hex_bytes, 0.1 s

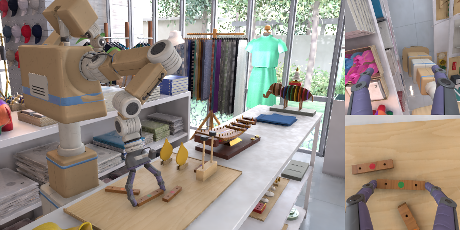R -74 475 810, 30 91 -28, -68 0 -73, 106, tips 0 -65 146, 0 58 146. L -432 244 1687, 0 100 0, 73 0 -69, 126, tips 0 75 146, 0 -74 147. Base. Camera 498, 0 25 97, 100 -1 0

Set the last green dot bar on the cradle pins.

82D7FE7A380080080049F80080D8048008008007FD8067FE800800800000800800800800800800800800800
